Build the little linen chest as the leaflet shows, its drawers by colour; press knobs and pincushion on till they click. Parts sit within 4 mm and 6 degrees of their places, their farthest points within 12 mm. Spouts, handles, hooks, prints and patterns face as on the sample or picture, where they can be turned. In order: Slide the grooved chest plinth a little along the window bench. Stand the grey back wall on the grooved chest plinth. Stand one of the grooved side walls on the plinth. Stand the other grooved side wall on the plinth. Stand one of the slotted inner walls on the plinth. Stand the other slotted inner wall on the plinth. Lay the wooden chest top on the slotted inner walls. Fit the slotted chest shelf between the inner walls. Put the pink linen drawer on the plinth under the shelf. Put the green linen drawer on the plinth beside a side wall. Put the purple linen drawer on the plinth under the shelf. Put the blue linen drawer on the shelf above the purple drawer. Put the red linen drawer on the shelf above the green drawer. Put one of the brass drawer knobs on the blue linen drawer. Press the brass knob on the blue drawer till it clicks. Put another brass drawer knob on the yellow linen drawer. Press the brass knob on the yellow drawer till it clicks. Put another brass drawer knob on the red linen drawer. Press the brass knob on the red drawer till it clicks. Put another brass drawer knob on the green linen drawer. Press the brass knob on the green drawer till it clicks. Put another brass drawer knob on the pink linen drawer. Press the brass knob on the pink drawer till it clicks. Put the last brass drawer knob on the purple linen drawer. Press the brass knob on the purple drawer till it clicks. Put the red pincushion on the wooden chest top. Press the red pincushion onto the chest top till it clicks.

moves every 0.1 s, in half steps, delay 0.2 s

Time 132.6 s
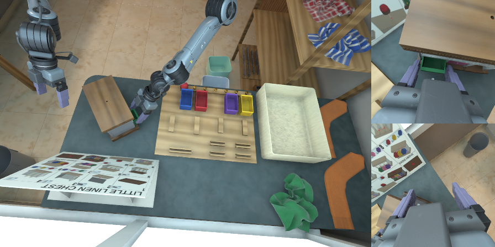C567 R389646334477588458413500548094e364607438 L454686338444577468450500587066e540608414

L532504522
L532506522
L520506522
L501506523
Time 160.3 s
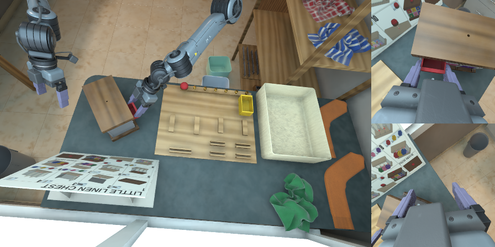C567 R389646334477588458413500548094e364607438 L454673338445577468450500586057e544608415

hold
L500500500500500500509
hold
hold
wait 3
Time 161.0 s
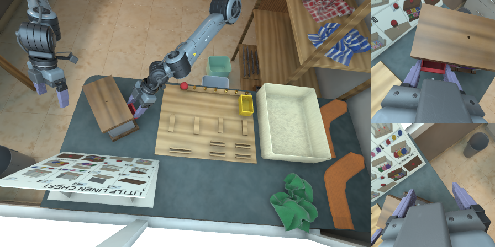C567 R389646334477588458413500548094e364607438 L454673338445577468450500586059e544608415

L507500504
L522502512
L532506519
L535508522
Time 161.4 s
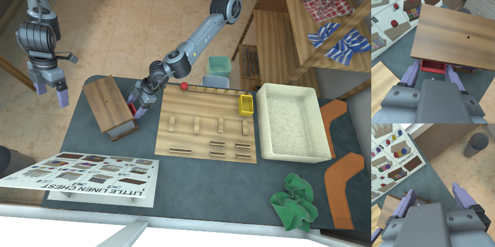C567 R389646334477588458413500548094e364607438 L455673339445577468450500586066e546608417

L520508522499500501500
L501512523
L486514520
L478510512
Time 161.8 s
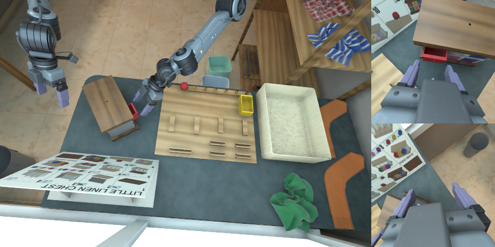C567 R389646334477588458413500548094e364607438 L460675344445577467450501586066e551609422

L472504498
L467502485
L464500480
L467500480
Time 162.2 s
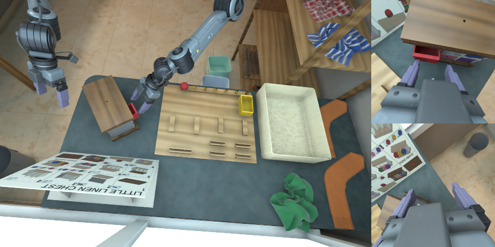C567 R389646334477588458413500548094e364607438 L455677345445577467450501586066e546610420

L476498485
L487498493
L506500503
L523500513e526498508
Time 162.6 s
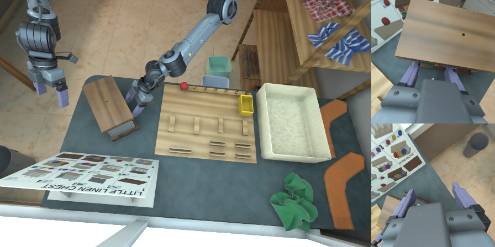C567 R389646334477588458413500548094e364607438 L449676341445576467450501586066e541610417

L552502524500498500500
L580502529500494500500
L600502531501486501500
L613500526501480501500
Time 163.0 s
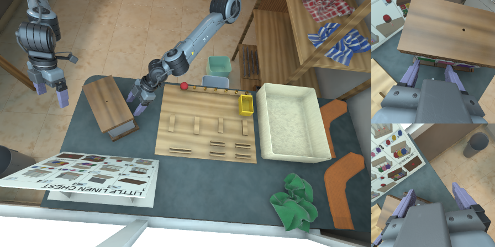C567 R389646334477588458413500548094e364607438 L460677345446577466448501585066e551609423

L621500523500474500500
L624500520500472500500
L622500522500472500500
L622498519500472500500
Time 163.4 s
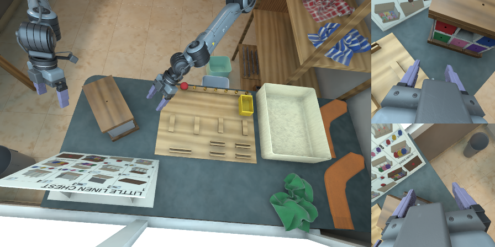C567 R389646334477588458412500548094e365608438 L486677351452577457433500574066e567606438

L624500520500472500500e561460558
L625500519499472499500e558456552
L624500520499472499500e550454549
L624500520500472500500
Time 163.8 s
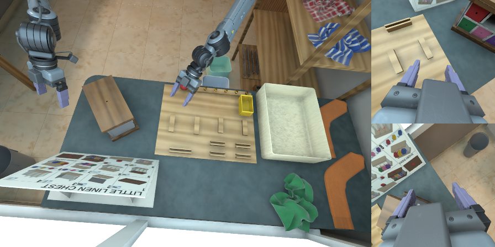C567 R389646334477588458412500548094e365608438 L513676356463577448419500558066e581597451

L622500519500472500500
L625502519500472500500
L627502520500472500500
L624502520500472500500
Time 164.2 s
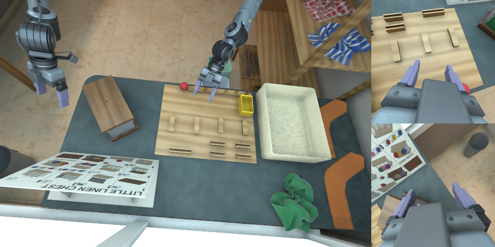C567 R389646334477588458412500548094e365607438 L541676360475577441408500539066e590587461

L624502520500472500500
L625504519500470500500
L621506520499474499500
L611510519499480499500e517470505
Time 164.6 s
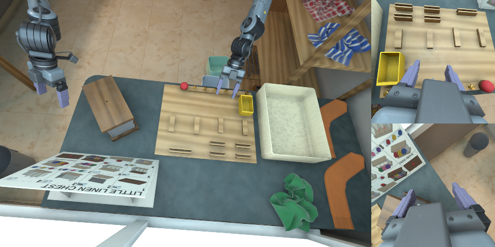C567 R389646334477588458413500548094e365607438 L569677365488577437402500518066e595577467

L590516516500486500500
L558518508
L527518506
hold
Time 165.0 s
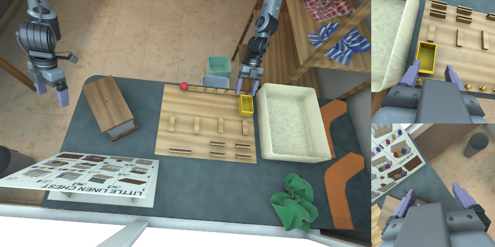C567 R389646334477588458413500548094e364607438 L589680368495576436400500508066e598574467

hold
hold
hold
hold
